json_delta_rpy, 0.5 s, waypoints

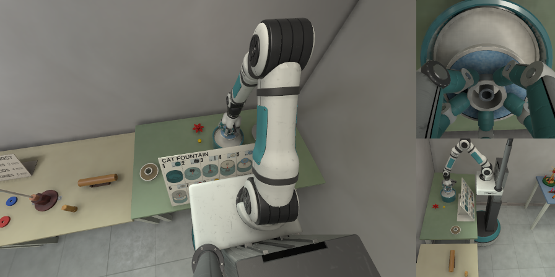R 496 -37 153, 0 0 -100, 83 55 0, 37, tips 0 -25 146, 25 -8 146, 16 22 146, -16 22 146, -24 -8 146. Base. Head -10 60. Camera 8 175 957, 49 -9 -87, -17 -98 0

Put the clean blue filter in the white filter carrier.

{"arm": {"position": {"x": -0.7, "y": -0.3, "z": -54.7}, "rotation": {"roll": 0.0, "pitch": -0.1, "yaw": 0.0}, "grip": 0.14, "thumb": {"thumb_x": 0.0, "thumb_y": 10.1, "thumb_z": -4.1}, "index": {"index_x": -12.1, "index_y": 3.0, "index_z": -5.0}, "middle": {"middle_x": -8.0, "middle_y": -9.0, "middle_z": -5.0}, "ring": {"ring_x": 9.0, "ring_y": -11.1, "ring_z": -6.0}, "little": {"little_x": 11.1, "little_y": 3.0, "little_z": -5.0}}, "base": {"forward": -0.1, "left": 0.2, "turn_left": 0.0}}
